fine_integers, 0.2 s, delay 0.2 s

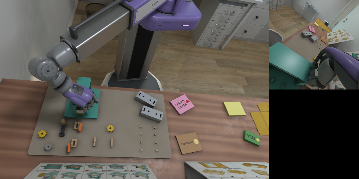R 505 -455 112, 1 -1 -100, 31 95 -1, 13, tips 17 25 104, 17 70 106, 6 36 86, -9 31 78, -18 32 70. Base. Camera 885 -458 766, -52 28 -81, 23 96 18
50497,-45452,11227,4983,30931,-124,1311,1708,2496,10443,1713,7026,10555,646,3589,8626,-860,3126,7843,-1814,3202,7015,0,0,0

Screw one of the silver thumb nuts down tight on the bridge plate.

50621,-45363,11300,-422,31441,55,1339,1665,2400,10446,1682,7077,10538,642,3609,8654,-863,3126,7743,-1793,3197,7107,20,-12,0
